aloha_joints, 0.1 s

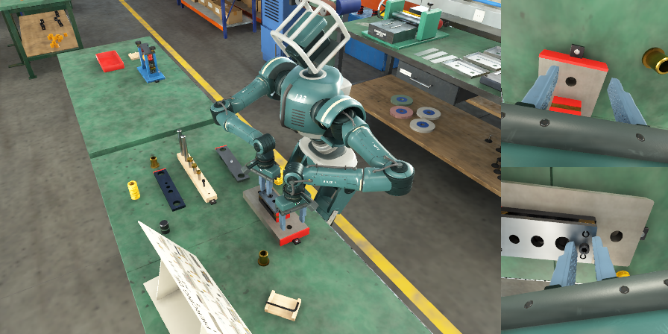R joints 79 -9 -89 90 -100 93 80, 316 141 87, -1 0 -100, 33 -95 -1, 22. L joints 72 85 -78 127 85 -86 -48, 330 351 100, 0 0 -100, 100 0 0, 66. Torso joints 383. Base. Camera 860 1150 1067, -34 -72 -61, -89 46 -4
[1.261, 1.490, -1.360, 2.224, 1.487, -1.506, -0.838, 0.60, 1.382, -0.164, -1.546, 1.577, -1.748, 1.623, 1.401, 0.20, 0.383, 0.000, 0.000, 0.000]

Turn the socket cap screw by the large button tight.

[1.261, 1.490, -1.360, 2.225, 1.487, -1.506, -0.837, 0.60, 1.409, -0.166, -1.568, 1.574, -1.721, 1.601, 0.934, 0.20, 0.383, 0.000, 0.000, 0.000]
